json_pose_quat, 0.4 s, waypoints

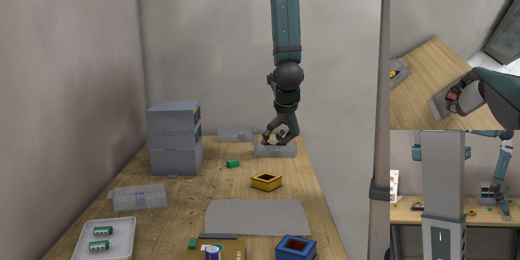R 257 -348 33, 67 -2 -74, -63 -54 -56, 11, tips 14 29 124, 16 66 125, 6 45 63. Base. Camera -73 813 386, 43 -87 -24, -90 -43 -6
{"arm": {"position": [0.257, -0.348, 0.033], "rotation": [0.164, -0.816, 0.452, -0.321], "gripper": 0.011, "thumb": [0.014, 0.029, 0.124], "index": [0.016, 0.066, 0.125], "middle": [0.006, 0.045, 0.063]}, "base": [0.000, 0.000, 0.000]}

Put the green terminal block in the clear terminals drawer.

{"arm": {"position": [0.262, -0.338, 0.064], "rotation": [0.162, -0.852, 0.395, -0.305], "gripper": 0.016, "thumb": [0.015, 0.026, 0.124], "index": [0.016, 0.069, 0.125], "middle": [0.006, 0.043, 0.069]}}
